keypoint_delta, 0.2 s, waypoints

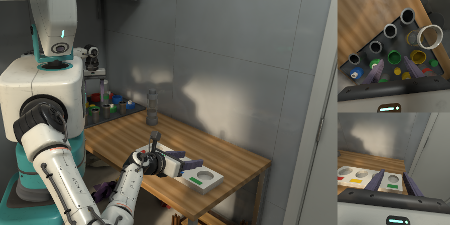R 95 567 960, 66 31 69, 72 0 -69, 68. L -375 607 1609, 1 100 0, -96 0 -28, 74. Camera 1547, 1 38 92, 100 -4 0

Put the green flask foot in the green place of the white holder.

R500500500 L497514501500500501500500501
